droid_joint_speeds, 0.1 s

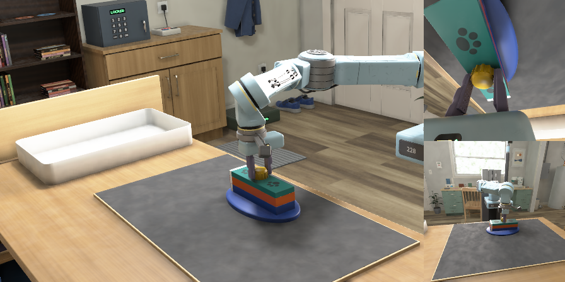R joints 33 83 88 59 133 -112 -20, 728 -79 898, 0 0 -100, 99 -12 0, 35. Torso joints 519. Camera 1510 968 1437, -51 -80 -33, -82 56 -8

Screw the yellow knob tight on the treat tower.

[0.05, -0.26, -0.53, 0.11, 0.26, 0.45, 1.70, 0.60, -0.001]
